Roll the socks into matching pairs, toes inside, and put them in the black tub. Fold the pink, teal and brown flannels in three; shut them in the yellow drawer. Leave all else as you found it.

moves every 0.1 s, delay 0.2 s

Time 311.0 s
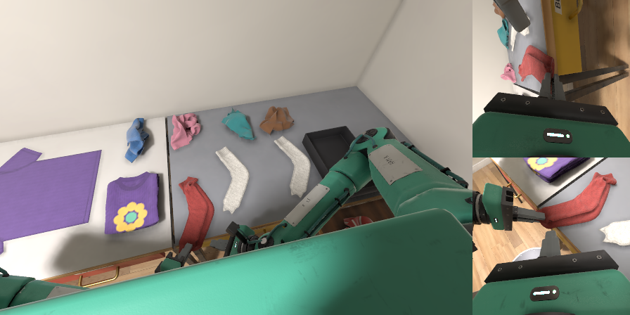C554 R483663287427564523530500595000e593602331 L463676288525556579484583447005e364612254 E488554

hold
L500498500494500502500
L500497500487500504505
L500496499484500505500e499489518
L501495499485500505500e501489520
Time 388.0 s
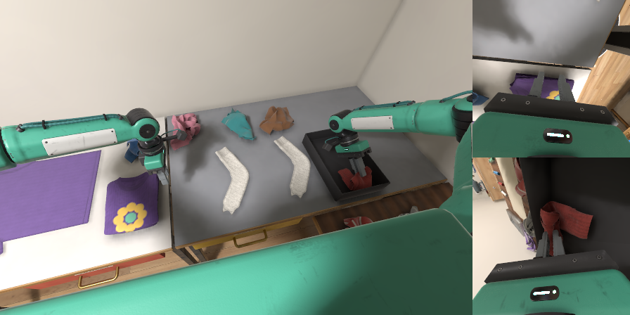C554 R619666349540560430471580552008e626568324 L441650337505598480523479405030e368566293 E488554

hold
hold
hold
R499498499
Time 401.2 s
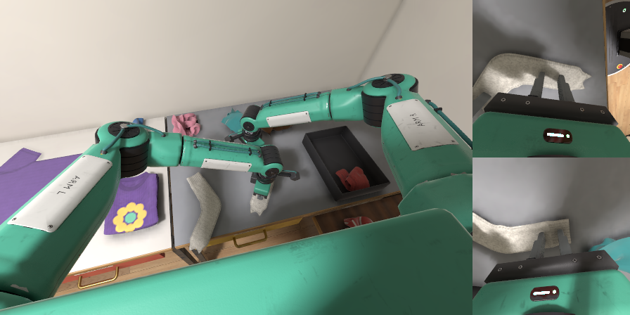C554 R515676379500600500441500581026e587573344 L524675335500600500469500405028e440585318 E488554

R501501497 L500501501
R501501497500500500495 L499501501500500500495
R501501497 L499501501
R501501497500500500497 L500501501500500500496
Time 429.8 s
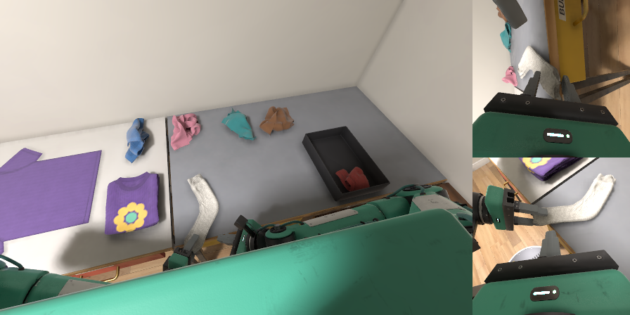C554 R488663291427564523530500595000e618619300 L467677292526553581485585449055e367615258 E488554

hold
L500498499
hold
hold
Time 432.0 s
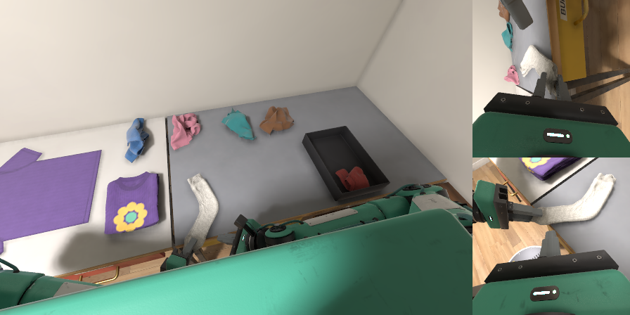C554 R488663292427564523530500595000e618619300 L467674291525553581484585449020e366614256 E488554

L501499500500500500495
L500499500
hold
L500499499501500500497
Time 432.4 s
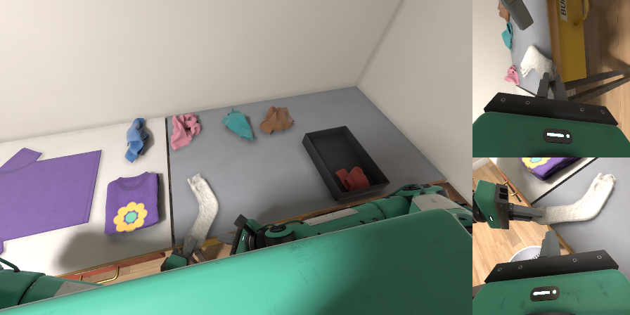C554 R488662292427564523530500595000e618619300 L467674291525553581484585449011e366615257 E488554

hold
L500500499500500500497
L500501499
L500501499
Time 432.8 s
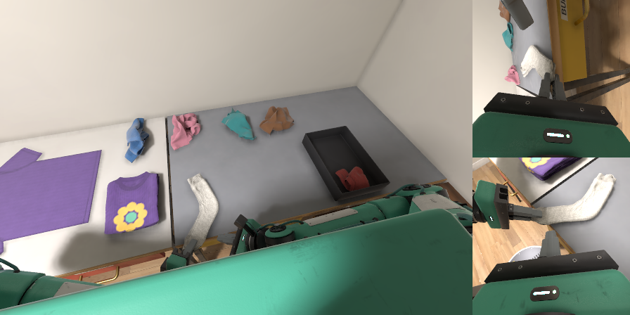C554 R488662292427564523530500595000e618619300 L467674291525553581484585450007e366615256 E488554

hold
hold
L500499499500500500505
hold
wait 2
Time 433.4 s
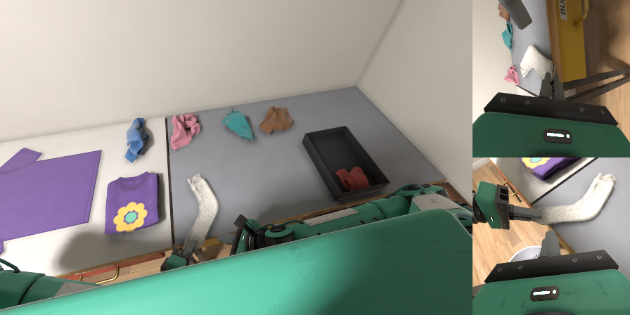C554 R488662292427564523530500595000e618619300 L467675291525553581484585449005e366615256 E488554

hold
L501498500494500502500
L501497500487500504500e500491515
L500497499484500505500
L500497499483500505500
L501497499483500505500
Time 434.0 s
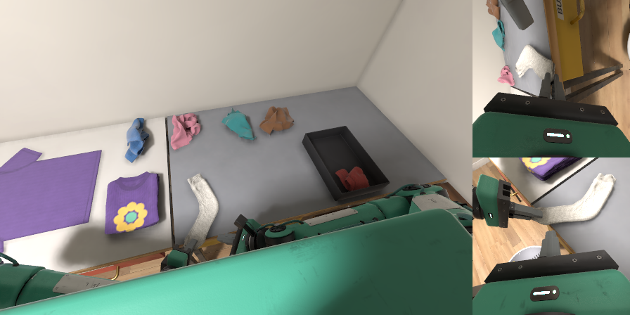C554 R488663292427564523530500595000e618619300 L467674292523563574481577440005e366613259 E488554

L501497500484500505500
L500497499484500505500e505488524
L500497499484500505500
L500497500483500505500
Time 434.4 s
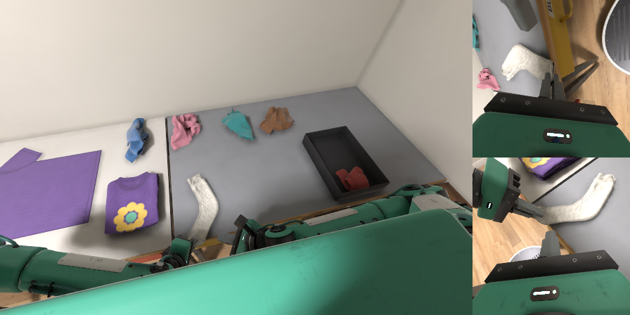C554 R488663292427564523530500595000e618619300 L467673292517581557476559423005e367609267 E488554

L500497500483500505500
L501497499483500505500
L500497499482500506500
L500497500482500506500
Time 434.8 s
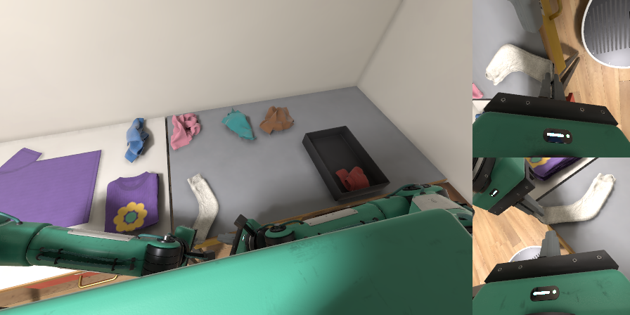C554 R488662292427564523530500595000e618619300 L467672292511593535473537411005e370604276 E488554

L500497501482500505500
L501497501482500505500
L500496501482500506500
L501497500482500506500e514490520
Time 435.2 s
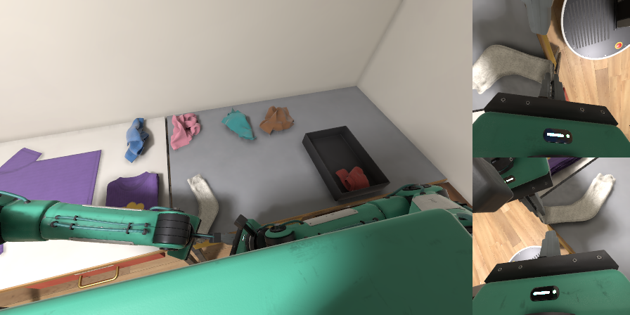C554 R488662292427564523530500595000e618619300 L467671292503599510471510405005e374599285 E488554

L501497501482500505500
L500498501481500505500
L501499501481500505500
L501499502483500506500
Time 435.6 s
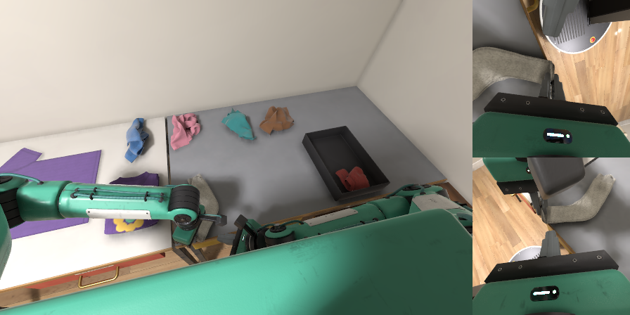C554 R488662291427564523530500595000e618619300 L467670293496599487471486405005e379595293 E488554

L501499502483500506500
L501500502483500505500
L501501503483500505500
L501501503483500505500
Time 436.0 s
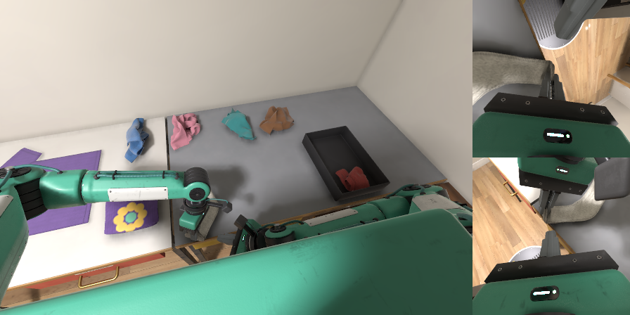C554 R488662291427564523530500595000e618619299 L467670295487590458474456414005e386596298 E488554

L501501503483500505500
L501501504484500505500
L501501504484500505500
L501501504483500505500e526502512
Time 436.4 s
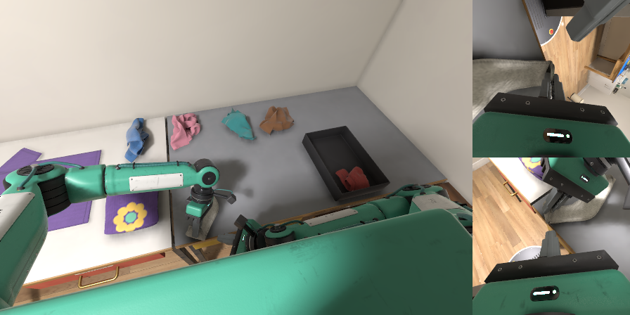C554 R488662291427564523530500595000e618619299 L468671296481575437478434428005e394599301 E488554

L501502503484500505500e527496514
L501501504490500504500e521495512
L501502503495500502500e514495508
L501503503497500500500
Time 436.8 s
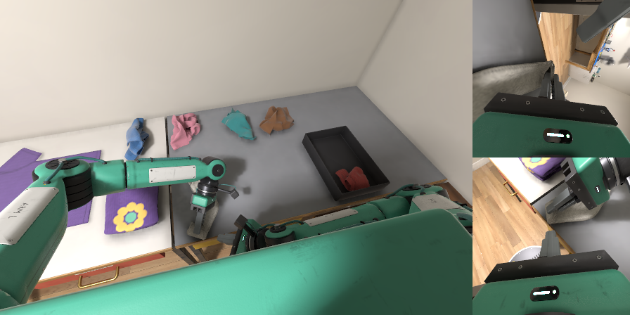C554 R488662291427564523530500595000e618619299 L469671298476557421483417446005e405600306 E488554

L501503503498500500500e510496505
hold
hold
hold
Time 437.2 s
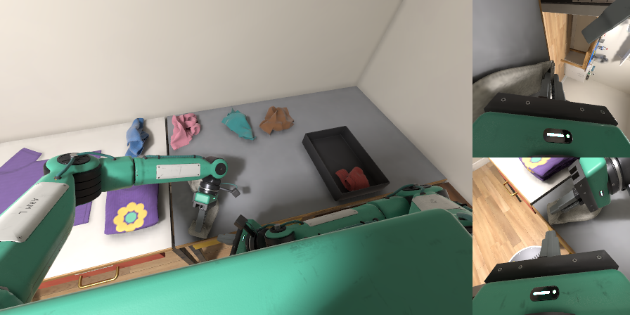C554 R488663291427564523530500595000e618619299 L469673300475553419484415450005e410598308 E488554

hold
L499499500
hold
hold
hold
